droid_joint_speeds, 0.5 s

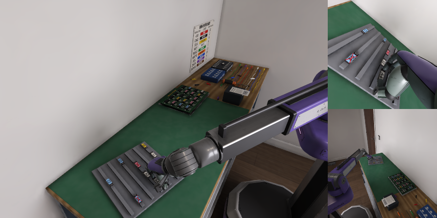R joints -47 83 244 -37 -76 79, 642 485 31, -2 -4 -100, 90 -44 0, 12, tips 17 25 105, 18 69 105, 6 34 81, -8 30 73, -17 31 65. Torso joints 674. Base. Camera 462 892 654, 30 -78 -55, -93 -37 2

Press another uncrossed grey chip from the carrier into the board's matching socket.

[0.33, -0.01, -0.203, 0.18, 0.52, -0.73, 1.00, 0.000, 0.007, -0.002, 0.002, -0.008, -0.005, 0.000, -0.001, -0.008, 0.001, 0.000, -0.008, 0.001, 0.000, -0.006, 0.000, 0.000, 0.000, 0.000]
